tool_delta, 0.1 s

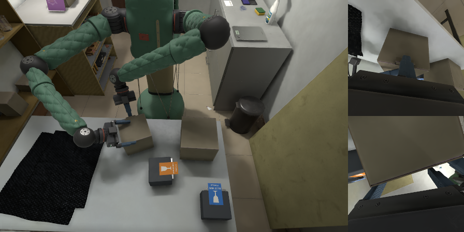R -213 765 431, 84 41 36, -35 -12 93, 110. L -237 777 549, 19 82 -54, 94 0 34, 0. Base. Camera 1657, 1 82 57, 100 -1 0

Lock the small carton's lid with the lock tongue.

R503500502501501498500 L490500504500500500501 B500500500
